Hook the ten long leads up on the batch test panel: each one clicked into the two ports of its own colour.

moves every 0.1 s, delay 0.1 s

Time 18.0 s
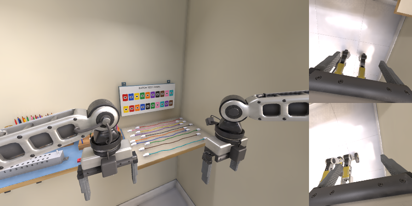C517 R550581324500600500593500537110e608511283 L470581313500600500593500537110e411538274 E478517

hold
B505500494
B517500479
B531499461
R501501502 B542498448
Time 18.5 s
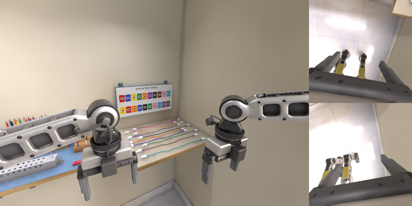C516 R550580324500600501593500537110e608511284 L470581313500600500593500537110e411539271 E478516

R501501501 L501501502 B546498443
B542498448
B530499462
B515499481
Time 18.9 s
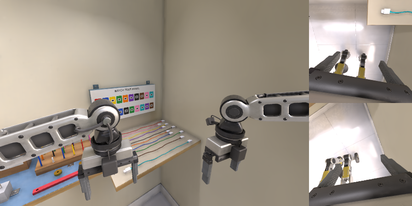C517 R551581323500600500593500537110e609512282 L471581313500600500593500537110e411538270 E478517

hold
R499499499 L499499498
hold
hold
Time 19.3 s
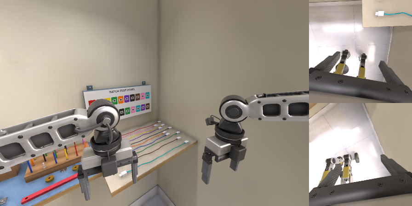C517 R550581324500600500593500537110e608511283 L470581313500600500593500537110e411539274 E478516

hold
L498499497501496501460
L496497494503492501460
L495496491504489502460
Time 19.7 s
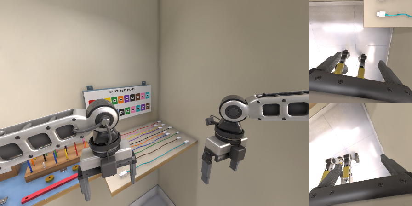C517 R550581324500600500593500537110e608511283 L470581312499600501591500541089e411538273 E478517

L495495490505487503462
L493494489505485504500e491484493
L492494487505484504500e493479493
L492494486505483504500e493483493
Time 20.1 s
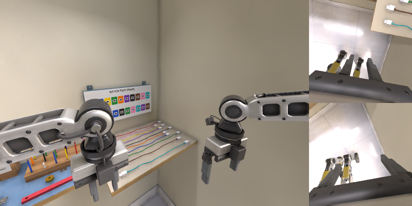C517 R550581324500600500593500537110e608511283 L467578308494599508581500559036e407535271 E478517

L492494486505482505500e496487495
L492493486505481505500e498479494
L491493485505482506500e500476494
L491493485504482506500e502478495
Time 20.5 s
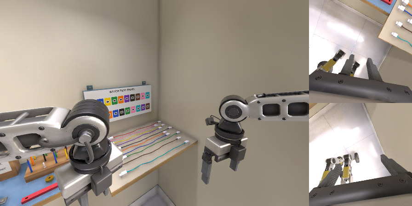C517 R550581324500600500593500537110e608511283 L463575302484598513562500578036e405527269 E478517

L492494486504482506500e505477495
L492494486503482506500e506477495
L492494486503482506500e507476494
L492494486503482506500e509475494
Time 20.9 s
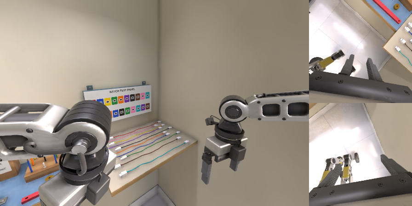C517 R550581324500600500593500537110e608511283 L460573295472595512540500592036e407517266 E478517

L492494486502482507500e510479495
L492494486501482507500e511480495
L492494486501482507500e512479494
L493493487500484507500e511482496
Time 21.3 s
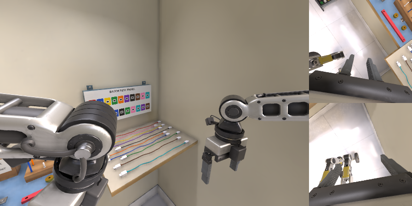C517 R550581324500600500593500537110e608511283 L456570289460591506514499599036e411507264 E478517

L494494489499486506500e512484496
L495495492499488505500e512483494
L496496493500490504500
L497497496
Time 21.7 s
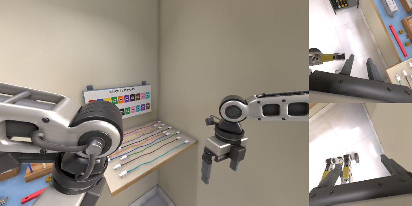C517 R550581324500600500593500537110e608511283 L454568285451587497494500600036e416500261 E478517

L499499499500498501500
L500500500
hold
hold
